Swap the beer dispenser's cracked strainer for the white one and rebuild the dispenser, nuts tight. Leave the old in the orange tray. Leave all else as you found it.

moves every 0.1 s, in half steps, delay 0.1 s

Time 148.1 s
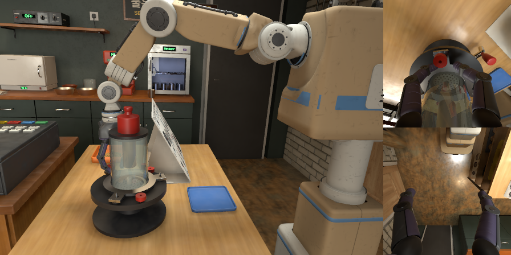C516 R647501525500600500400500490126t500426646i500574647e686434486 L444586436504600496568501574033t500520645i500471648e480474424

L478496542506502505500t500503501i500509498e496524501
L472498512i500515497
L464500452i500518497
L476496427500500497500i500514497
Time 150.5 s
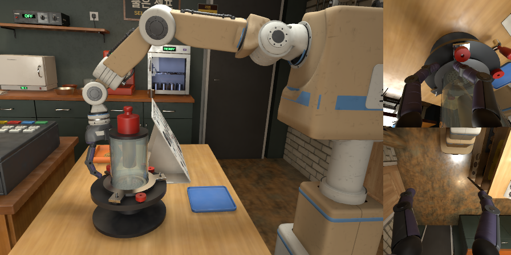C516 R647501525500600500400500490126t500426646i500574647e686434486 L439586426511599490568500573027t500521645i500477646e479480425

Lt500503501
L516496523503500505500
L539494563510500510500
L534492569512498514500
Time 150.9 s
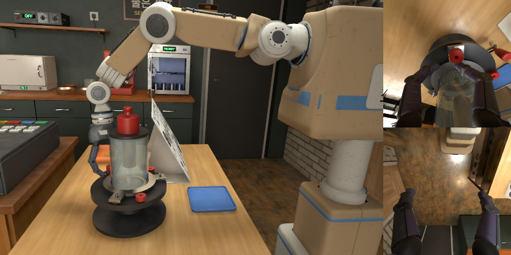C516 R647501525500600500400500490126t500426646i500574647e686434486 L441586430508599492568500573031t500524646i500477646e480479425

L508492546513498515500
L486496536512500511500
L478498542i500510498
L471498511i500516498
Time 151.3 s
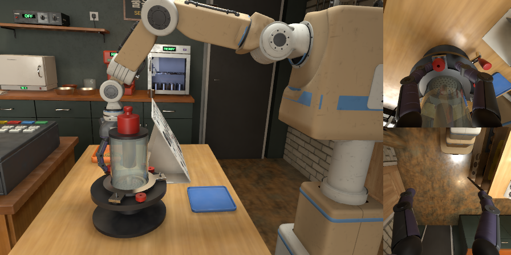C516 R647501525500600500400500490126t500426646i500574647e686434486 L441585439500600499567501574045t500524646i500463648e480474424

L462498453i500519497
L474496428499500498500i500514497
L501494443498502497500i500502500
L521496456489500491500i500496501
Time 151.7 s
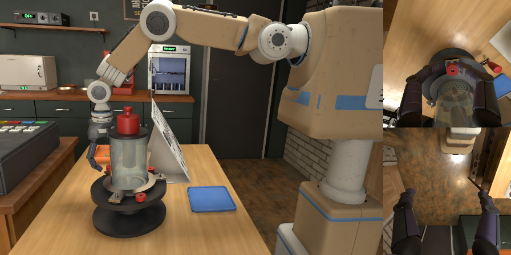C516 R648501525500600500400500490126t500426646i500574647e687434486 L435585434501600500568499574032t500531647i500482645e480477423

L519498455481500484500t500490498
L525498487488500489500t500487498
L541498545502500503500t500487497
L536494565511500512500t500493498i500499500
